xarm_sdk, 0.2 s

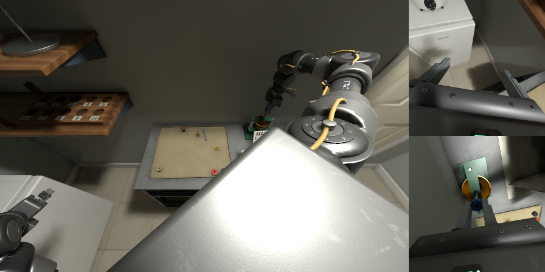R 324 -741 237, 0 1 -100, -75 66 0, 23. L 512 324 338, 69 21 -69, 29 -96 0, 110. Base. Head -41 54. Camera 106 -48 812, 45 -38 -81, -65 -76 0
right.set_servo_cartesian([324.0, -740.9, 237.1, 179.8, 0.3, -131.4])
right.set_gripper_position(180)
left.set_servo_cartesian([511.9, 324.0, 337.6, -179.7, -46.0, 16.8])
left.set_gripper_position(850)
base.move(0.0, 0.0, 0.0)
head.move(-40.5, 53.8)

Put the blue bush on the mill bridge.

right.set_servo_cartesian([323.5, -741.9, 227.8, 179.9, 0.2, -131.3])
right.set_gripper_position(105)
left.set_servo_cartesian([512.2, 323.9, 337.4, -179.7, -46.0, 16.8])
